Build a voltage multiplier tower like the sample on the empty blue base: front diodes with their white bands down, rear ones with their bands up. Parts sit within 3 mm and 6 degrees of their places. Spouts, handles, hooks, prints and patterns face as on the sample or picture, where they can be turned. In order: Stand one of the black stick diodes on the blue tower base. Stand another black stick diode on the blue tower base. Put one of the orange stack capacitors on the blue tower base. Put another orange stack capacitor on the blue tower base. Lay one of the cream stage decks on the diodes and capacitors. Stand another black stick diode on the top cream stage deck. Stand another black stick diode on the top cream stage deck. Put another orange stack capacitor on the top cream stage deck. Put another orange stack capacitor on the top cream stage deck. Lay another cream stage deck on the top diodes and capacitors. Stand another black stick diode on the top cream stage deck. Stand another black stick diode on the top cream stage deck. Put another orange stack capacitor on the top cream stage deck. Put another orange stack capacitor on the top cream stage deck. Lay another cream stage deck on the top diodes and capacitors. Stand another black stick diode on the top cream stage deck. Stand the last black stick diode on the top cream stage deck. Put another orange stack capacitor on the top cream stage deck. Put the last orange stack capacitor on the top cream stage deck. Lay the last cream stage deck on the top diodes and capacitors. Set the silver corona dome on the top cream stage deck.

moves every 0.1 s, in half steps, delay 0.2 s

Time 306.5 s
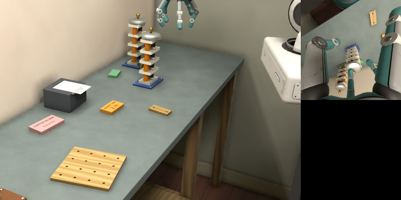C525 R534597622500600500403500526093t500446647i613463629m533545647r468544646l388463629e590483555

hold
hold
hold
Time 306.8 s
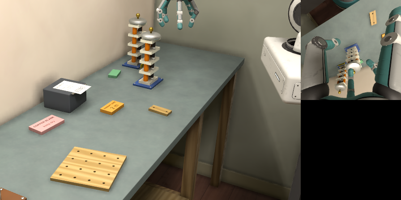C525 R534597622500600500403500526093t500446647i613463629m533545647r468544646l388463629e590483555

done
